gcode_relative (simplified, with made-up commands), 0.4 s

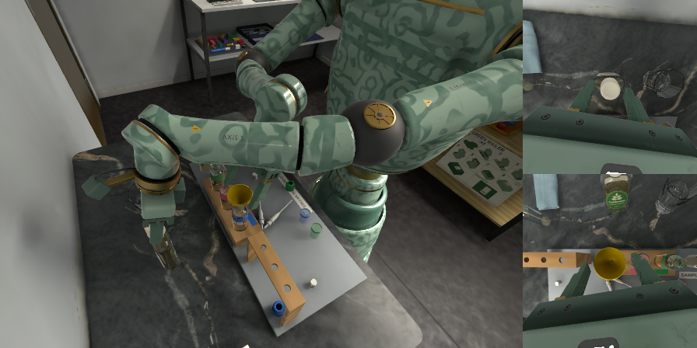R 499 55 169, 42 10 -90, 23 -97 0, 74. L 680 52 163, 25 -4 -97, -16 -99 0, 52. Base. Camera 645 370 607, -35 -57 -74, -88 47 6

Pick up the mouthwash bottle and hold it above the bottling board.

T2 G91 G1 X0.9 Y0.0 Z-6.0
